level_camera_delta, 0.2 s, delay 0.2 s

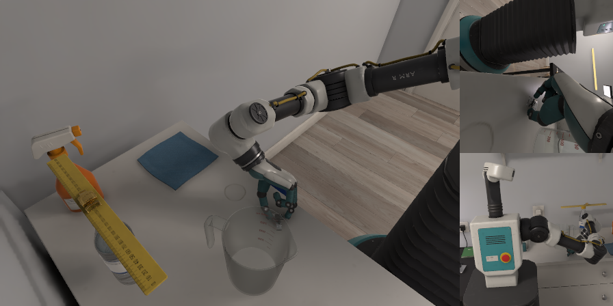R 110 590 375, 4 83 -56, 100 -4 2, 15, tips 15 26 124, 15 68 125, 7 43 75, -10 40 66, -21 39 60. Camera 606, 0 72 69, 100 0 0

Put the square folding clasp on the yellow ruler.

R500500500500500500492t500505500i501492500m500500499l500500500
